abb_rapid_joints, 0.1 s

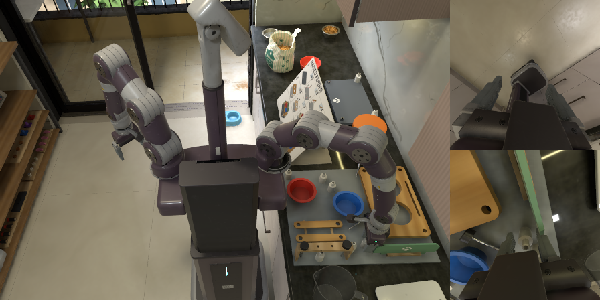R joints 125 46 22 92 0 20 -25, -174 -515 38, 0 0 -100, -99 17 0, 46. L joints 45 15 21 132 0 12 -5, 238 368 144, 0 0 -100, 64 -77 0, 94. Torso joints 790. Base. Camera -723 -26 1260, 64 1 -77, -4 -100 -4
T_ROB_R: MoveAbsJ [125.5,45.7,21.8,92.2,-0.3,20.3,-25.3], vmax, fine, tool0;
T_ROB_R: g_MoveTo 46.3;
T_ROB_L: MoveAbsJ [45.2,15.0,21.2,131.8,-0.1,11.7,-5.5], vmax, fine, tool0;
T_ROB_L: g_MoveTo 94.0;
Set_torso [790.2];
Set_base [0.0,0.0,0.0];

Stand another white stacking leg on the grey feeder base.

T_ROB_R: MoveAbsJ [125.5,46.0,22.1,92.1,-0.3,19.5,-25.3], vmax, fine, tool0;
Set_base [-0.2,0.0,0.0];
